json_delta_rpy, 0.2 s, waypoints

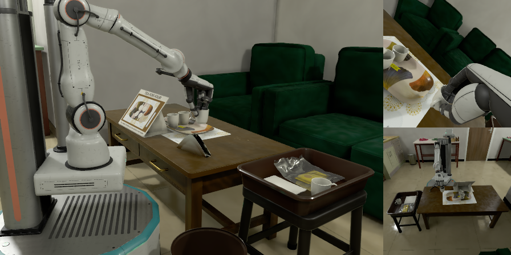R 507 259 141, 12 7 -99, 78 61 14, 3, tips 21 54 176, 33 78 178, 9 79 177, -14 60 79, -31 59 72. Base. Camera 272 -1232 490, 13 95 -27, 99 -13 1

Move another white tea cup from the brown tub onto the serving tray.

{"arm": {"position": {"x": -25.7, "y": 62.2, "z": -4.4}, "rotation": {"roll": 2.8, "pitch": -1.7, "yaw": 11.5}, "grip": 0.00, "thumb": {"thumb_x": 1.2, "thumb_y": 15.8, "thumb_z": -5.1}, "index": {"index_x": -1.1, "index_y": -6.9, "index_z": -2.6}, "middle": {"middle_x": -0.5, "middle_y": -6.3, "middle_z": -2.7}, "ring": {"ring_x": -0.2, "ring_y": 0.4, "ring_z": -0.4}, "little": {"little_x": 0.6, "little_y": -0.1, "little_z": 0.0}}}
